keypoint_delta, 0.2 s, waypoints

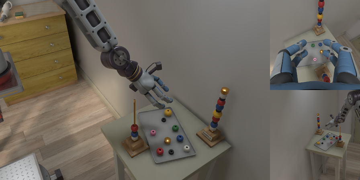R 107 537 634, 69 72 8, 10 1 -99, 45, tips 18 -30 147, 18 31 147, -18 31 146, -18 -30 147. Camera 761, 0 62 78, 100 0 0

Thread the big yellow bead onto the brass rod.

R521536532497496514505496506t500500500i500500500m500500500r500500499
